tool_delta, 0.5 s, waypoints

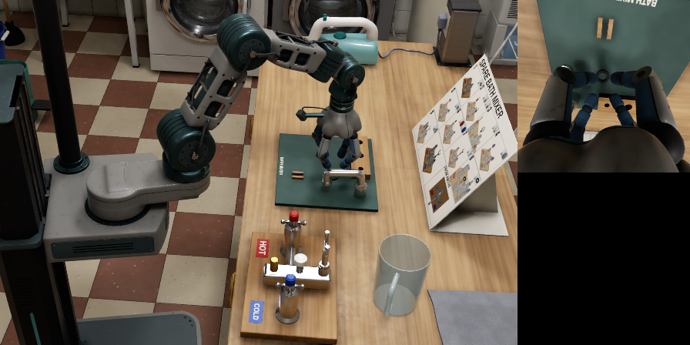R 233 1148 1475, -1 100 0, 66 0 75, 39, tips 0 -29 158, 29 0 157, 0 29 157, -29 0 157. Base. Camera 1221, 2 63 77, 100 -3 0

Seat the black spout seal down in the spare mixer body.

R499499514500500500499t500499500i500500500m500500500r501500500 B500500500
